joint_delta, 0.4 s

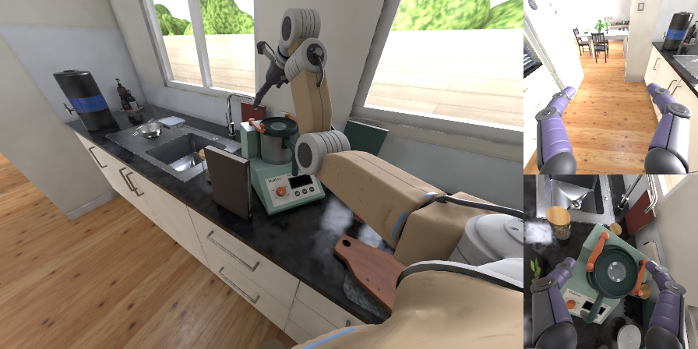R joints 80 10 5 71 -4 -105 59, 631 -400 424, 70 -12 -71, 22 -90 37, 107, tips 0 -62 146, 0 61 147. L joints 41 21 20 120 -48 -90 140, 526 500 380, 84 48 -26, 50 -87 0, 110, tips 0 63 146, 0 -63 147. Torso joints 586. Base. Head -31 37. Camera 92 -45 569, 68 -42 -61, -52 -85 0

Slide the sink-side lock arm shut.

R563501487474503463499504t500499499i500502500 L500500499499500500500499t500501500i500500500 B500500500
